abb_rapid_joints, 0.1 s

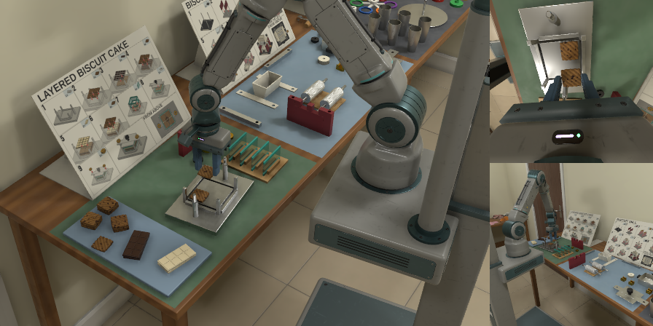R joints -2 34 16 120 -18 29 -58, 478 114 887, 0 0 -100, 100 -1 0, 39. Torso joints 555. Base. Camera -145 1244 1982, 32 -70 -64, -91 -42 1
MoveAbsJ [-2.0,33.9,16.0,119.6,-18.4,28.7,-57.6], vmax, fine, tool0;
g_MoveTo 39.1;
Set_torso [554.7];
Set_base [0.0,0.0,0.0];

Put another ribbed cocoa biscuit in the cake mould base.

MoveAbsJ [-2.3,34.6,15.6,119.6,-18.7,28.1,-57.3], vmax, fine, tool0;
g_MoveTo 34.2;
Set_base [0.1,0.0,0.0];
